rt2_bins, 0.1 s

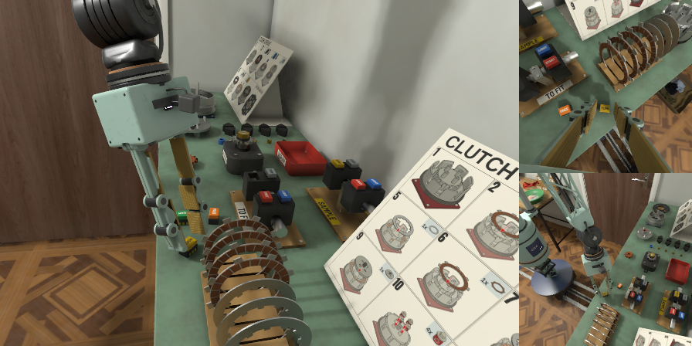R 813 -98 50, 26 -24 -93, -69 -73 0, 44. Camera 783 -545 403, 28 84 -47, 96 -25 11

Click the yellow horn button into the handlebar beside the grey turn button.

0 128 128 127 128 128 128 192
